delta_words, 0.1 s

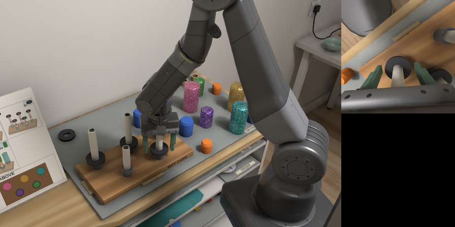R -10 765 806, 0 100 0, -99 0 -15, 72. Base. Camera 839, 2 62 79, 100 -3 0

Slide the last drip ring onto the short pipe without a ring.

R left 2 up 25 away 1 tipaway 0 B500500500
